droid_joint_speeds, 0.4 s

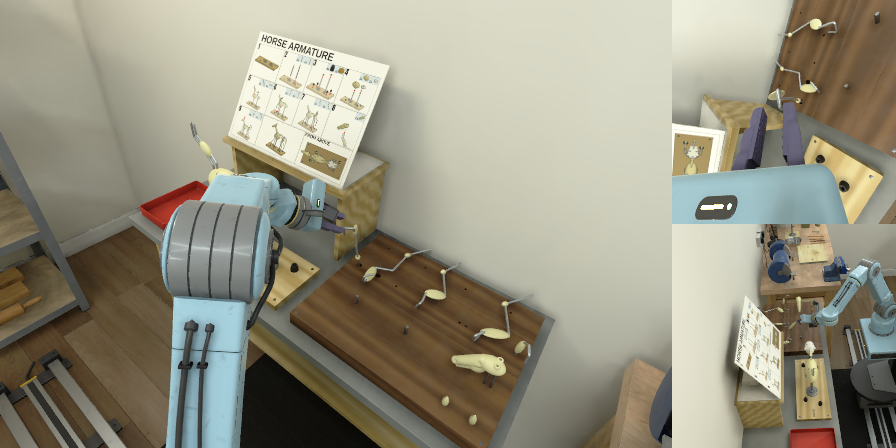R joints -28 24 13 98 -94 75 -50, 586 215 206, 72 -46 -53, -70 -47 -54, 20. Torso joints 462. Base. Camera 65 -161 714, 64 47 -61, 62 -78 6

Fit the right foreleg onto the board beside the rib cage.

[0.01, 0.01, -0.01, 0.01, -0.01, -0.03, 0.01, 0.72, 0.000, 0.000, 0.000, 0.000]
